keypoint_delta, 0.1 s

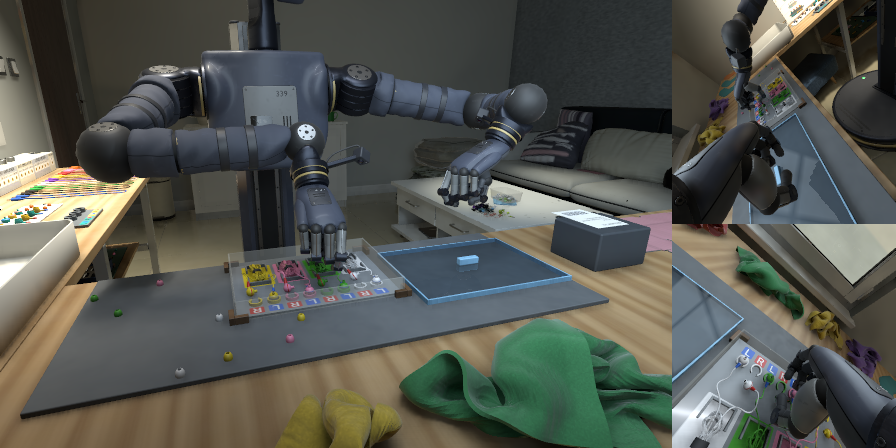R -13 276 628, 0 100 -1, 28 -1 -96, 11, tips 18 29 107, 17 67 109, 6 44 74, -10 41 66, -21 39 60. L 248 219 776, 0 100 0, 95 0 31, 11, tips 17 -28 107, 17 -65 108, 7 -44 74, -10 -40 66, -21 -39 59. Base. Camera 324, -1 30 95, 100 2 0

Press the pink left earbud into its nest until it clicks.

R467498490501501496499501505t500500500i500499499m500500500r500500500l501500500 L499500500497499498505499501t500500500i500500500m500500500r500500500l500500499 B500500500
